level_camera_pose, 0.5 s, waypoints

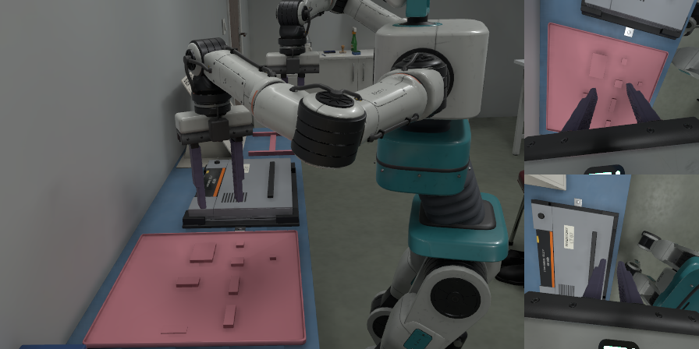R 67 320 1253, -1 100 0, 100 1 -4, 23. L -94 366 861, 1 100 0, 94 -1 33, 60. Base. Camera 503, -1 35 94, 100 4 0
R517580563499600500600501496023 L477592465501600500594499533060 B500500500

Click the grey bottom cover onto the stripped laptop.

R517580564500600500600500496023 L477592466501600500594499533060
